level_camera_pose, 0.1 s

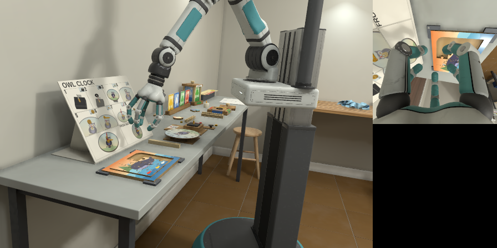R -144 265 1077, -25 96 -15, 29 -8 -95, 61, tips 0 -38 147, 37 -12 147, 22 31 147, -23 31 147, -37 -12 147. Base. Camera 388, 1 23 97, 100 -6 0
R464566519475596485529492405061t500500500i500500500m500500500r500500500l500500500 B500500500

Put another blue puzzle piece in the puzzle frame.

R467566533472595486499485401061
